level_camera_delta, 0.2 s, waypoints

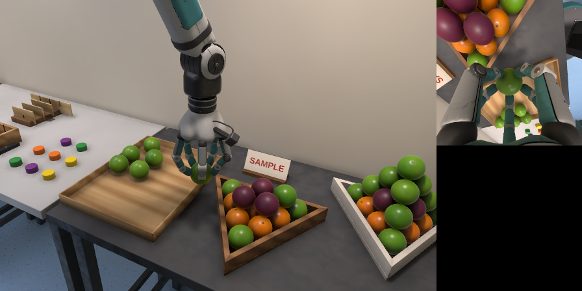R -24 419 635, 0 100 0, -97 0 24, 44, tips 0 -30 147, 29 -9 146, 18 25 146, -18 25 147, -29 -10 146. Base. Camera 1404, 2 49 87, 100 -4 0

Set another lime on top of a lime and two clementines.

R570490430500499500486t500512495i485505494m492489495r508484493l516505493 B501500500
